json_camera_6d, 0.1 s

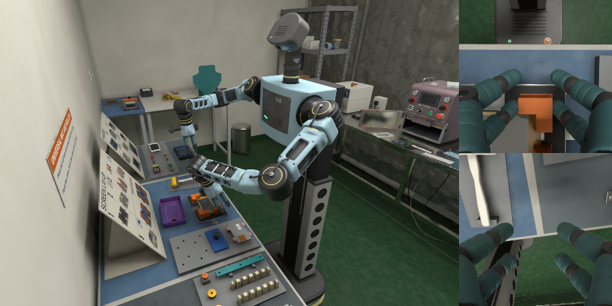R -194 -24 1303, 10 88 47, -26 -43 86, 42, tips 19 -29 131, 19 29 131, -19 29 131, -19 -29 131. L -30 210 1068, 39 74 56, 40 41 -82, 28, tips 19 22 131, 19 -22 131, -19 -24 131, -19 24 131. Base. Camera 708, -1 -89 -45
{"right": {"position": [-0.194, -0.024, 1.303], "rotation": [-0.960, 0.212, -0.184, -0.261, -0.431, 0.864], "gripper": 0.042, "thumb": [0.019, -0.029, 0.131], "index": [0.019, 0.029, 0.131], "middle": [-0.019, 0.029, 0.131], "ring": [-0.019, -0.029, 0.131]}, "left": {"position": [-0.030, 0.210, 1.068], "rotation": [0.832, -0.538, 0.133, 0.397, 0.412, -0.820], "gripper": 0.028, "thumb": [0.019, 0.022, 0.131], "index": [0.019, -0.022, 0.131], "middle": [-0.019, -0.024, 0.131], "ring": [-0.019, 0.024, 0.131]}, "base": [0.000, 0.000, 0.000]}

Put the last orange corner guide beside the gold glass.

{"right": {"position": [-0.194, -0.024, 1.303], "rotation": [-0.960, 0.212, -0.184, -0.261, -0.431, 0.864], "gripper": 0.042, "thumb": [0.019, -0.030, 0.131], "index": [0.019, 0.029, 0.131], "middle": [-0.019, 0.030, 0.131], "ring": [-0.019, -0.030, 0.131]}, "left": {"position": [-0.030, 0.211, 1.069], "rotation": [0.833, -0.537, 0.134, 0.398, 0.412, -0.820], "gripper": 0.028, "thumb": [0.019, 0.022, 0.131], "index": [0.019, -0.022, 0.131], "middle": [-0.019, -0.001, 0.123], "ring": [-0.019, 0.000, 0.122]}, "base": [0.000, 0.000, 0.000]}
